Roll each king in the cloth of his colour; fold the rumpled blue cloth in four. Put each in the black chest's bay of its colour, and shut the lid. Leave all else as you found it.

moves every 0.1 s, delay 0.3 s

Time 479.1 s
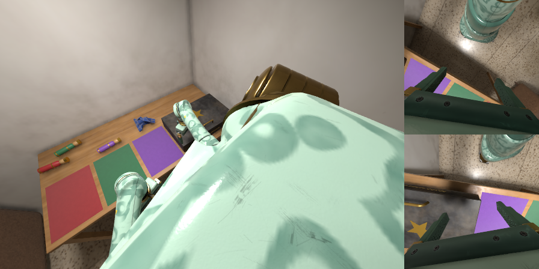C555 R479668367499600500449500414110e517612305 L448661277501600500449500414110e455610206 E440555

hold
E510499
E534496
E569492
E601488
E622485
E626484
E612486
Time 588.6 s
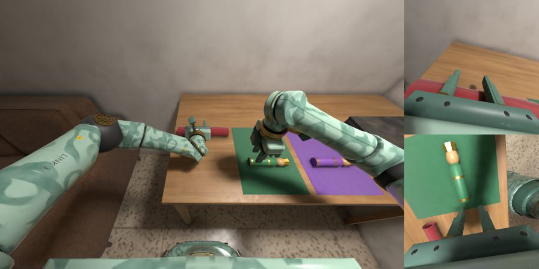C550 R550606315500600500499500400032e612570281 L497622375501531595600500499052e440562306 E500550

L500501516
L500501513
L500501511
L500500507
hold
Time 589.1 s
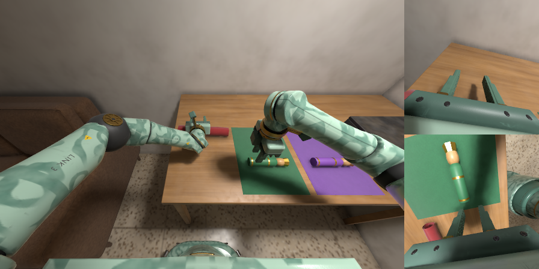C550 R550605315500600500499500400032e611570281 L497623385501531595600500499052e445562306 E500550

hold
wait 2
L500496500
L500493501
L500490501
L500489500
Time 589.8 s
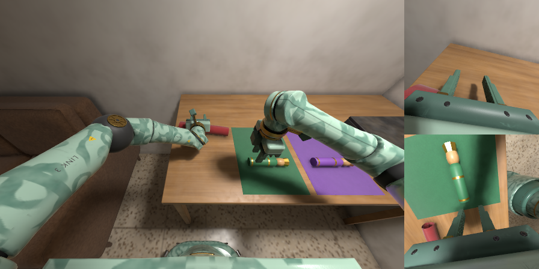C550 R550605315500600500499500400032e611570281 L497623388502531595600500498052e447562306 E500550

L499489497
L499489493
L499488487
L499487482
L498487476e486490502
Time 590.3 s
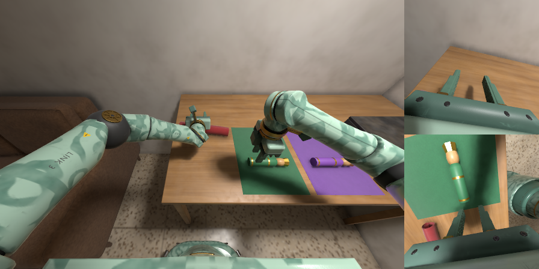C550 R550605315500600500499500400032e611570281 L497618388502531595600500498052e445559307 E500550

L498486471
L498485467
L497486466
L498491478
hold
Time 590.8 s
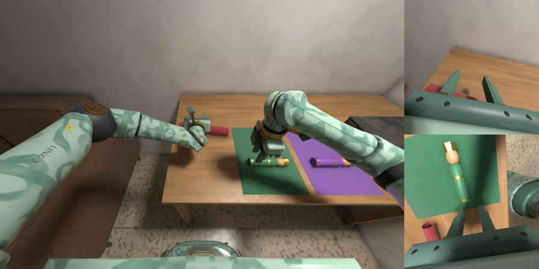C550 R550606315500600499499499400032e611570281 L496612377502531595600500498052e438555308 E500550

hold
L500500500
hold
hold
hold
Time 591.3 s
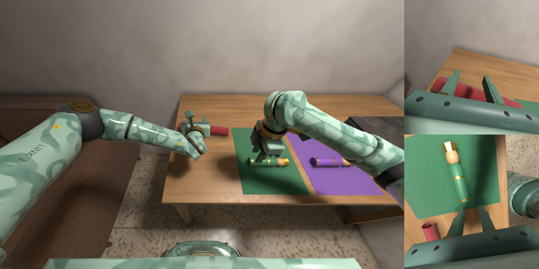C550 R550606315500600499499499400032e611570281 L495608368502531595600500498052e433554308 E500550

L499500499
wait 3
B500498500
B500491500
L501499499 B500481500
B500471500
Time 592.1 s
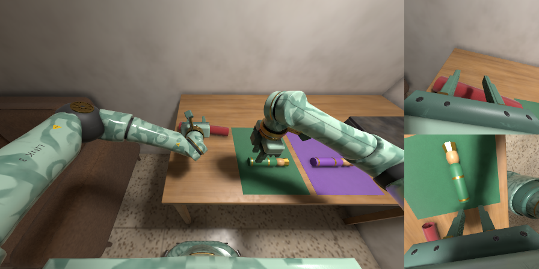C550 R551606315500600500499500400032e612570281 L495608368502531595600500498052e433555308 E500550

B500463500
B500455500
B500449499
B500444499
B501443500
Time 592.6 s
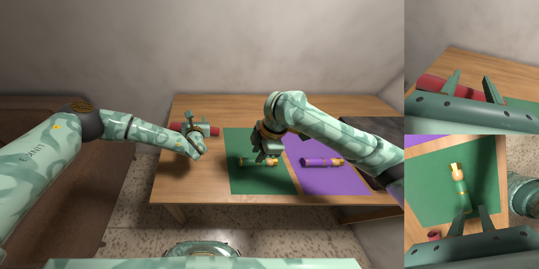C550 R551606315500600500499500400032e609570281 L495608368502531595600500498052e431555308 E500550

B501441500
B500443499
B500446499
B500451500
B500457500
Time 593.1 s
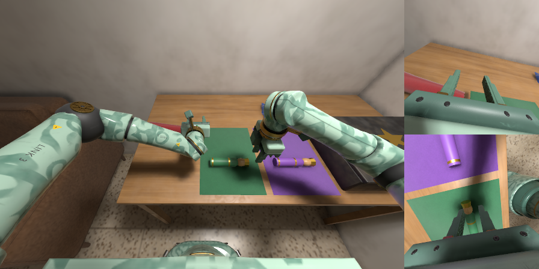C550 R550606315500600499499499400032e608570281 L495608368502531595600500498052e430555308 E500550

B500465500
B500474500
B500484500
hold
hold
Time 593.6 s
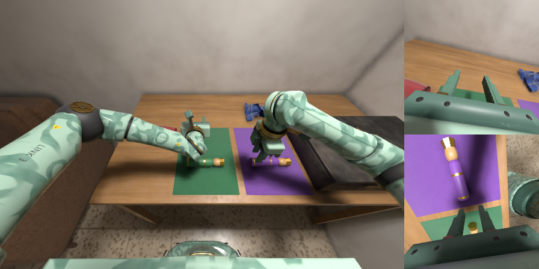C550 R550606315499600500499500400032e610570281 L495608368501531595600500498052e431555308 E500550

hold
hold
hold
R498500498 L496497493496495496492
R496500497 L491496487493490493500
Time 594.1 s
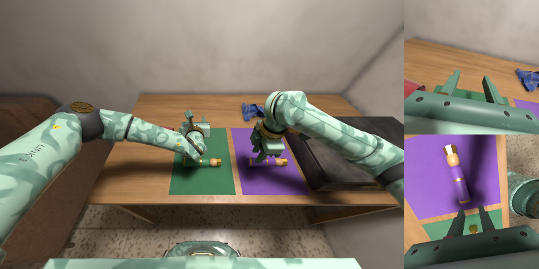C550 R551606315500600500499500400032e612570281 L495608368502531595600500498052e433555308 E500550

R495499496 L490496484491487491500
R495500496 L491496483491487491492
R495500496 L492497482491487491500
R494501496 L491498482491488491496e496505498
R493501495 L492498482491488491500
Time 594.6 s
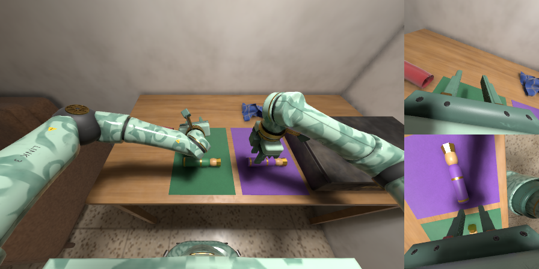C550 R549606314500600500499500400032e611570282 L492607363492541591599490513035e431556307 E500550

R493501495 L493498481491487491500
R493501495 L493500480491487491500
R493501495 L493500479491487491500
R492501494 L494500479491487491500
R491501494 L494501478491487491500
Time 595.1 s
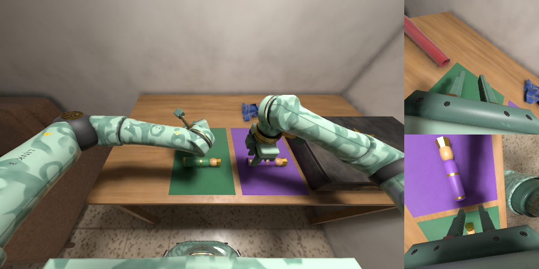C550 R546606312500600500499500400032e609570283 L488606353481558579590479537032e428560306 E500550

R491502494 L495502478491488491500e498499500
R491501494501500500500 L495502477491488491500
R491501494 L495501477490487491500
R491502494 L495501476490487491500
R490502494 L496502475491487491500
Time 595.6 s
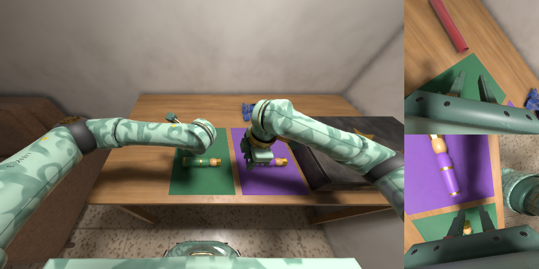C550 R541607309500600500499500400032e607571285 L485606342475573563575473560032e427563305 E500550

R488502493 L496503473490486490500
R487503491 L497504470489486490500
R485504491e488506505 L497505467490486490500
R484504490e486507505 L498506465490487490500
R483504490 L499507465489487490500
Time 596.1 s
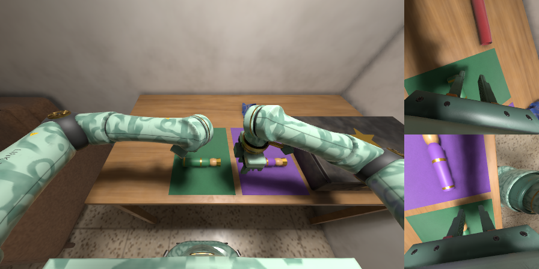C550 R536609306500600500499500400032e604572287 L482607328476587543553475581032e424559305 E500550

R483505490 L500508465489486490500
R484506490 L500509466489486490500e489509494
R486506491 L500509469490486490500e487514491
R487507492 L500509474490487490500
R489508493 L502509479490487490500
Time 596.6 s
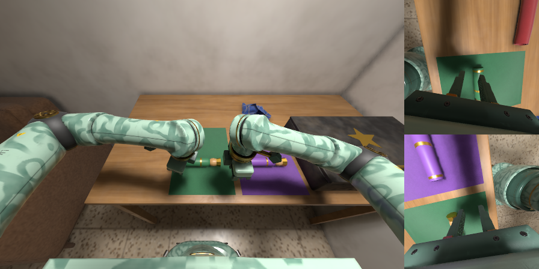C550 R527611301500600500499500400032e597574290 L482611310485597520527484595032e419558304 E500550

R492509494 L502509483490487491500
R494510495 L501510488494492494500
R495512496 L500513493
R496515497 L500516496
R497519498e496518488 L500518497
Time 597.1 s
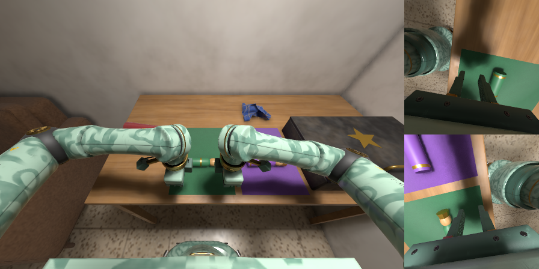C550 R521616298500600500499500400032e592578290 L482616298499600501502499600032e412565299 E500550

R499520498e497520486 L500520497
R499520498e498518486 L500520497
R500512499e498510491 L500512498500500500500
R500504499 L500504500
hold
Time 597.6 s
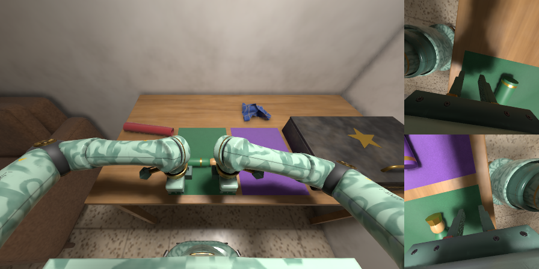C550 R520625296500600500499500400032e589586286 L482625296500600500501500600032e410572295 E500550

hold
R500502499 L500502499
R500505499 L500505499
R500506499 L500507499
R500506500 L500507499
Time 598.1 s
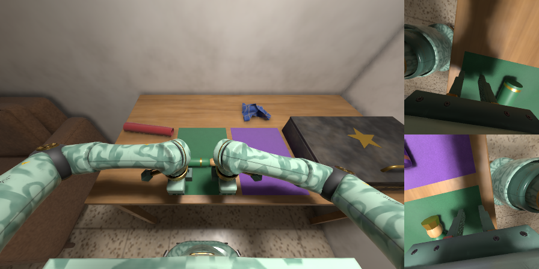C550 R520628296500600500499500400032e589589283 L482628296500600500501500600032e410575294 E500550

R500506499 L500507499
R500505499 L500506499
R500503499 L500504499
hold
hold
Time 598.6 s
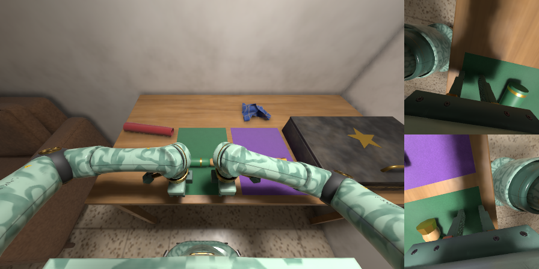C550 R520631296500600500499500400032e589591281 L482631296500600500501500600032e410577292 E500550

R500501500500500500497 L500502500500500500497
R500501501 L500502501
R500501503500500500497 L500501502500500500497
R500501504 L500501505500500500497
R500501505500500500497 L500501506500500500497e501503498
R500501505 L500501505501500500497
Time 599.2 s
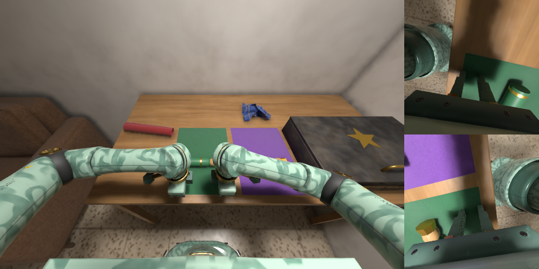C550 R520631296500600500499500400029e589591281 L482632296500600500501500600029e411578292 E500550

R500501504500500500497 L500501504501500500497
R500501503 L499501503500500501497
R500501502500500499497 L499501502500500501497
L500501501501500500497
R500501500501500500497 L500501501501499500497
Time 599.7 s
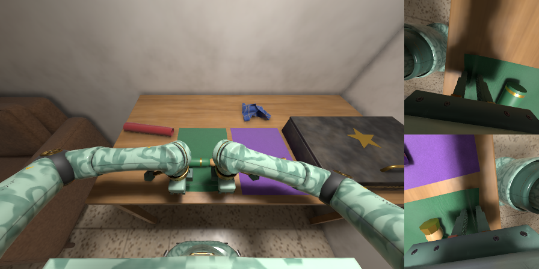C550 R520631298500600500499500400020e589591282 L482632298500600500501500600022e411578292 E500550

L500501501500499500497
R500501500500500500497 L500501501500500500497
L500501501500500500497
R500501500500500500497 L500501500501500500497
L500501500501500500497
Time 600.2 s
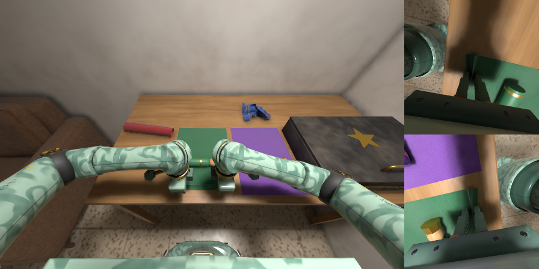C550 R520631299500600500499500400011e588591282 L482632299500600499501501600013e411578292 E500550

R500501500500500500497
L499501500500500500497
hold
R500501500500500500497 L500501500500500500497
hold
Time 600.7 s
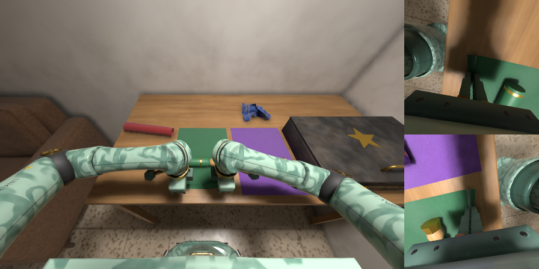C550 R520631299500600500499500400002e588591282 L482632299500600500501500600007e411578292 E500550

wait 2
R500495501 L500495501
R500489502 L500488503
R500484504 L500484505
R500483505 L500484505
R500483507e499490510 L500483507
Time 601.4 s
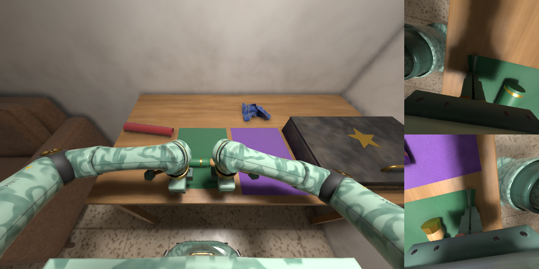C550 R520630299500600500499500400002e588590282 L482631298500600500501500600002e411578292 E500550

R500483510 L500483509
R500484512 L500483512
R500485514 L500485514
R500487515 L500487515
R500489516 L500489516
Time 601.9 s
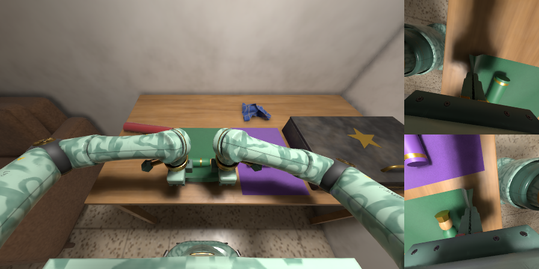C550 R520622302500600500499500400002e588584288 L482622302500600500501500600002e411571296 E500550

R500491517 L500491517
R500494518 L500494518
R501497520e494501502 L500497520e505501502
R501500521 L500500521e506503501
R500502522 L500502522e506503501
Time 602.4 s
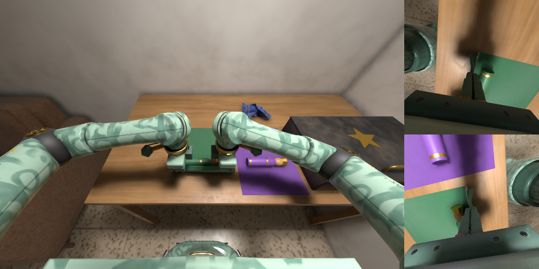C550 R520615311500600500499500400002e587578292 L482616310500600500501500600002e412566299 E500550

R500502523 L500502523e507502502
R500504522 L500503522e508503502
R500505523 L500505523e509503502
R500506522 L499506523e509504501
R500506523 L500506523e510504502
